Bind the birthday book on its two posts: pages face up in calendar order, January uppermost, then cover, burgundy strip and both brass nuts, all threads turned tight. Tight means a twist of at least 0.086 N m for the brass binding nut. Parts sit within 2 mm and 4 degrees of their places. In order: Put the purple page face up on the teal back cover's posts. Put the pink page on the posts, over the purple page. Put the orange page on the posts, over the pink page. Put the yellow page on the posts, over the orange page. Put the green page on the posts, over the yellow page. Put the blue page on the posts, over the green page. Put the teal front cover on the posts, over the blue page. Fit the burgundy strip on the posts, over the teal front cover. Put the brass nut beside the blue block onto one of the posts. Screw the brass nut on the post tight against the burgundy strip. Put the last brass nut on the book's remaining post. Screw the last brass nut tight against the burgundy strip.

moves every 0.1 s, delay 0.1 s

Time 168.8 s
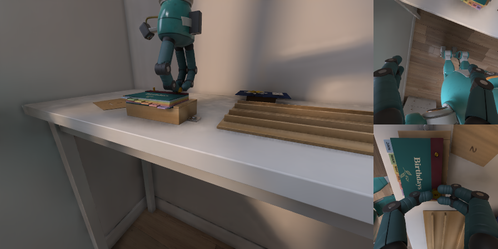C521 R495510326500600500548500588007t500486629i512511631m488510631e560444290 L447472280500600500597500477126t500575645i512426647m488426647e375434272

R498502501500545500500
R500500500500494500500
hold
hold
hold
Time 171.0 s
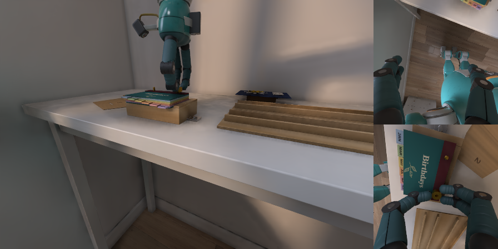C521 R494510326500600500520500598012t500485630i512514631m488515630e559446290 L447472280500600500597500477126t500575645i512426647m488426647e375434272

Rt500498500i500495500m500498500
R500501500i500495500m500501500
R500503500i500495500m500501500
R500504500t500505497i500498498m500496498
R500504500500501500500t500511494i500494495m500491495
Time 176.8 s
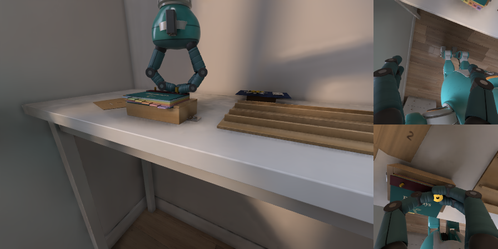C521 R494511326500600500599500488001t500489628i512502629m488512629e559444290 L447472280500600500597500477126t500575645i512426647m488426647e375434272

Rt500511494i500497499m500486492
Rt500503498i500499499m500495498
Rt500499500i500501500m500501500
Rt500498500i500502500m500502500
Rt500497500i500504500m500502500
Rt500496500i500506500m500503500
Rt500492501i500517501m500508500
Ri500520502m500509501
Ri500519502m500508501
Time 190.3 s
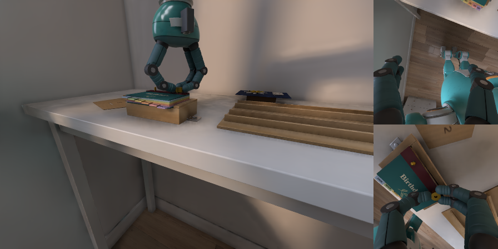C521 R495511326500600500585500552008t500484629i512508629m488511630e561449291 L447472280500600500597500477126t500575645i512426647m488426647e375434272

R500500500t500489500i500515501m500514500
Rt500492501i500511501m500510500
Rt500498500i500505500m500504500
Ri500501500
hold
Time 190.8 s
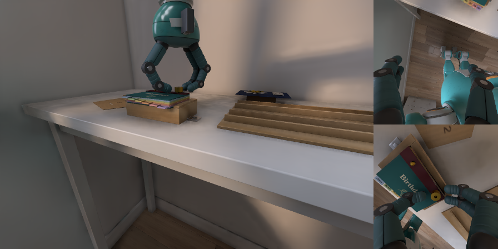C521 R495511326500600500585500552031t500475629i512523630m488523631e561449291 L447472280500600500597500477126t500575645i512426647m488426647e375434272

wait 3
R500497500
R500493500
R501487500
R502481500
R511477499
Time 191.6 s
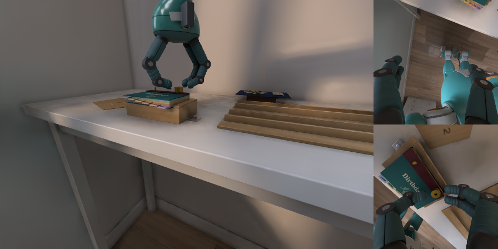C521 R495508326500600500585500552030t500476629i512523630m488523631e561447290 L447472280500600500597500477126t500575645i512426647m488426647e375434272

R525475497500498500500
R539479494500496500500
R548487493500494500500e544492489
R553493493499492500500e547495486
R554497493499490500500e548499483
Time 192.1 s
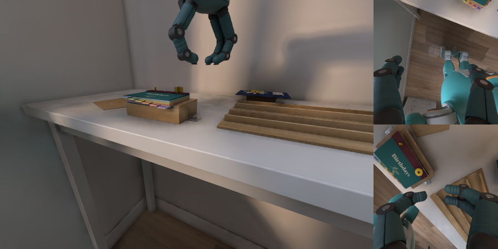C521 R510497324500600501582500557030t500476629i512523630m488523631e575442287 L447472280501600500597500477126t500575645i512426647m488426647e375434272

R553499492499489500500e545501481
R553500492499488500500
R553500493500488500500
R553500493500488500500
R553500493500488499500
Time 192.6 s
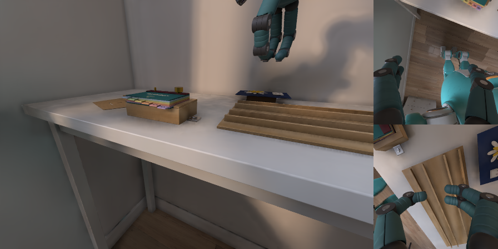C521 R539496320499600500569500573030t500476629i512523630m488523631e600443276 L447472280501600500597500477126t500575645i512426647m488426647e375434272

R553500493499488499500
R553500493499489500500e530502470
R553500493500489500500e528500468
R553500493500488500500e525500468
R553500493500488500500
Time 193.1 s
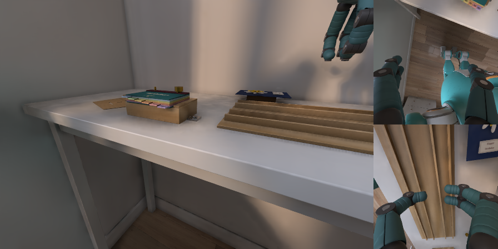C521 R568496316500600500552500586030t500476629i512523630m488523631e617444260 L447471280501600500597500477126t500575645i512426647m488426647e375434272

R553500494500488500500
R553501493500488499500
R553500493500488499500
R553500493499488500500
R553500493499488500500
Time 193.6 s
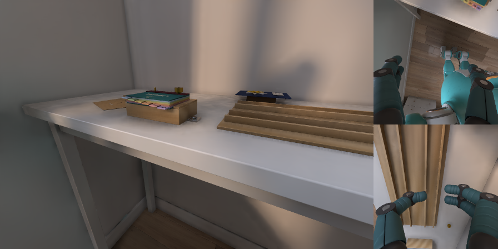C521 R597496312500600501532499595030t500476629i512523630m488523631e627446244 L447472280501600500597500477126t500575645i512426647m488426647e375434272

R553500494500488500500
R554500494500488500500
R553500493500488500500e504498486
R553501493500488499500
R553501494501488499500
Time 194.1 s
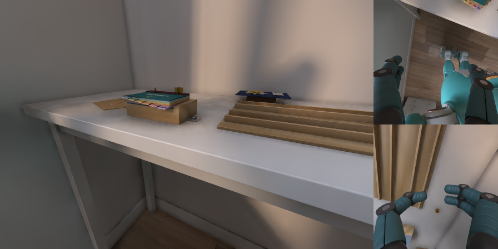C521 R626496308499600499510501599030t500476629i512523630m488523631e631447234 L447472280501600500597500477126t500575645i512426647m488426647e375434272

R553505494500489500500
R553509493500491500500
R547518494500494499500
R539529495500496499500
R525535497
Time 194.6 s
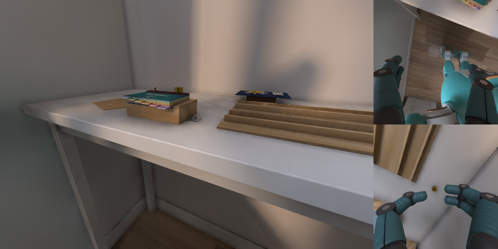C521 R654501304499600500493500600030t500476629i512523630m488523631e632450233 L447472280501600500597500477126t500575645i512426647m488426647e375434272

R511535499
R502528500e501506499
R499519500e501503500
R499510501501500500500e500500499
hold
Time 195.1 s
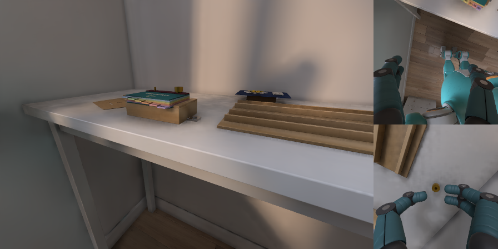C521 R660516303500600499491501600030t500476629i512523630m488523631e633454234 L447472280500600500597500477126t500575645i512426647m488426647e375434272

R500500500
hold
hold
R500501500
R500505499
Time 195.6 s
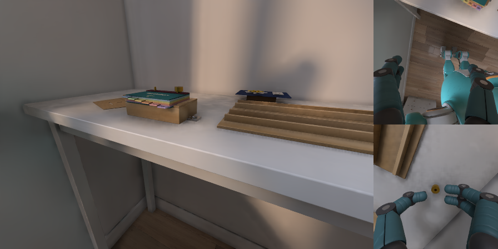C521 R660517303500600500491500600030t500476629i512523630m488523631e633454234 L447471280500600500597500477126t500575645i512426647m488426647e375434272

R501509498
R501509498
R500508499
R500506500
R500505500
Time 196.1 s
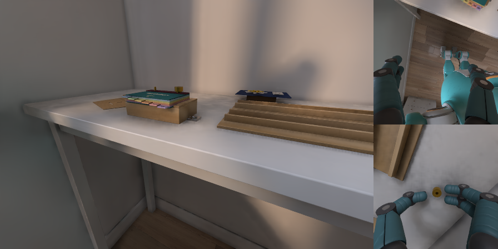C521 R661521302500600500491500600030t500476629i512523630m488523631e633455233 L447471280500600500597500477126t500575645i512426647m488426647e375434272

R500503500
hold
hold
Rt500508500i500492500m500492500
Rt500512500i500488500m500488500
Rt500508500i500492500m500492500
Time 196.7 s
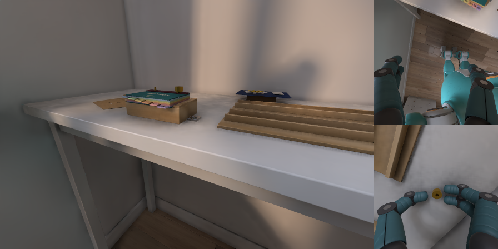C521 R661522302500600500491500600023t500480629i512520630m488520631e633455233 L447471280500600500597500477126t500575645i512426647m488426647e375434272

Rt500502498i500498498m500497498
Rt500508494i500494495m500493495
Rt500511493i500491495m500491495
hold
Rt500510495i500490496m500491496
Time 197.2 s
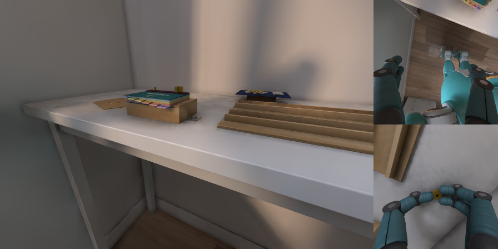C521 R661522302500600500491500600008t500487627i512513629m488512629e633455233 L447471280500600500597500477126t500575645i512426647m488426647e375434272

Rm500490495
hold
Rm500491495
R500498500t500509495i500491496m500492496
R500494500
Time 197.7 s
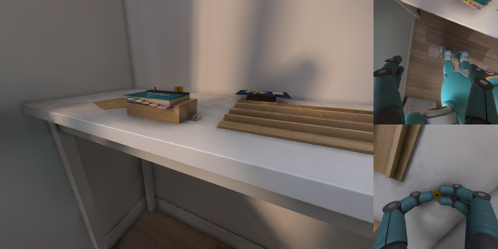C521 R661522302500600500491500600008t500487628i512513630m488512629e633455233 L447471280500600500597500477126t500575645i512426647m488426647e375434272

R500486500500500499500t500508495
R500478500i500492495m500493496
R497470501500499500500
R490462502500498500500t500507496
R478462504500494500500
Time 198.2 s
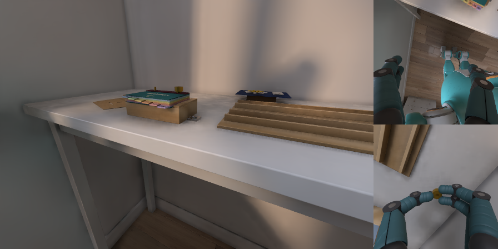C521 R660511302500600500490500600008t500487628i512513630m488512630e633453233 L447471280500600500597500477126t500575645i512426647m488426647e375434272

R463470505499488500500
R453480507499481500500
R449489508500474500500
R447495508500468501500e498495503
R446498508500465501500e497496508
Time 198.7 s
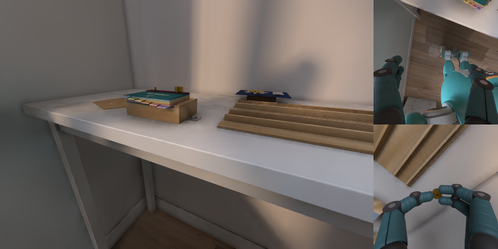C521 R638499306501600500458500591008t500487628i512513630m488512630e632448232 L447471280500600500597500477126t500575645i512426647m488426647e375434272

R446499508500463500500e496498512
R447501508499463500500e495500515
R447500508499464501500
R446500508500464501500
R446500508500463501500
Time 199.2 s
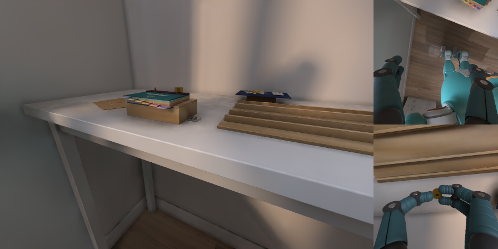C521 R609498311501600500410501544008t500487628i512513630m488512630e630448239 L447472280500600500597500477126t500575645i512426647m488426647e375434272

R446500509500463500500
R447500509499464500500
R447500508499464501500e483499529
R447500508500463501500
R446500508500463501500
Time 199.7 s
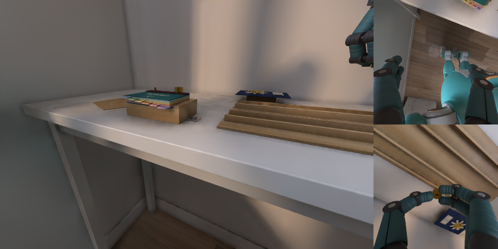C521 R580498316500600500403500478008t500487628i512513630m488512630e623449253 L447472280500600500597500477126t500575645i512426647m488426647e375434272

R446500509500464500500
R447500509500464500500
R447500509500463501500e469502531
R447500509500463501500e466499529
R446500509500464500500
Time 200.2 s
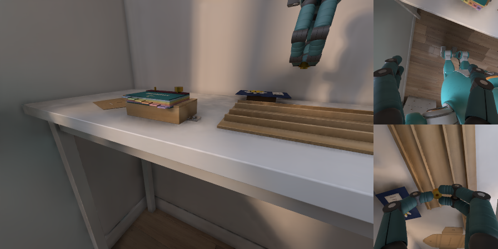C521 R551498321500600499439499421008t500487628i512513630m488512630e608450271 L447471280500600500597500477126t500575645i512426647m488426647e375434272

R447499509501464500500
R447501508500463500500
R447500509500463500500
R446500509500463501500e453500519
R446500508500463501500e453499515
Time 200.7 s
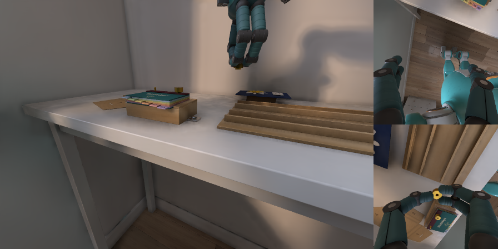C521 R522499325501600499503499400008t500487628i512513630m488512630e586452285 L447472280500600500597500477126t500575645i512426647m488426647e375434272

R446500508500465500500e449497512
R446500509501468500500
R447501509501473501500
R448504508500480500500
R453506508501487500500
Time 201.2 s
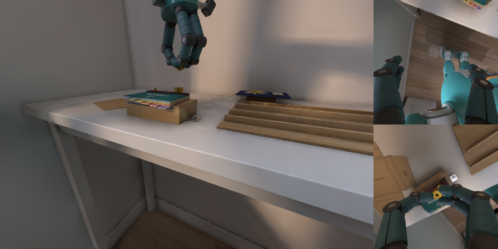C521 R493499330500600499557499418008t500487628i512513630m488512630e558451291 L447472280500600500597500477126t500575645i512426647m488426647e375434272

R462510507501493500500
R475512504
R488513502
R497510501
hold
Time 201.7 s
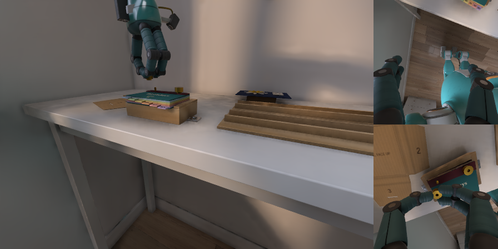C521 R478505332501600500564499423008t500487628i512513630m488512630e538454290 L447472280500600500597500477126t500575645i512426647m488426647e375434272

Rt500506497i500492494m500494497
hold
hold
hold
hold
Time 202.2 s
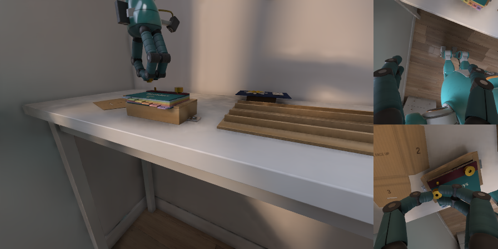C521 R478505332501600500564499423008t500487628i512513629m488512630e539455290 L447472280500600500597500477126t500575645i512426647m488426647e375434272

hold
R504503502
R507506504
R507507504
R504506502500500501500
R502505501
R501505500
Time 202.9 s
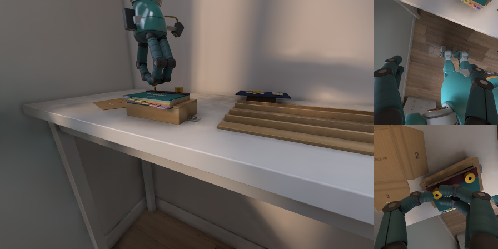C521 R481508334500600500564500423008t500487628i512513629m488512630e541456291 L447472280500600500597500477126t500575645i512426647m488426647e375434272

R500504500
R500504500
hold
hold
hold
